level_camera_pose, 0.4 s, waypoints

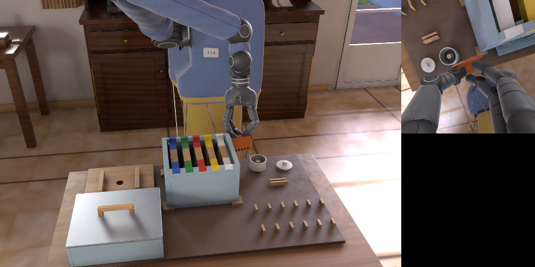R 138 765 1226, 3 97 -24, -96 10 27, 2, tips 0 -14 176, 15 17 178, -15 5 175. Base. Camera 893, 0 53 85, 100 1 0
R535691556503597476404510527002t500500500i500500500m500500500 B500500500

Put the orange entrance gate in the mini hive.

R512692558505597478404511527000t500506498i500493498
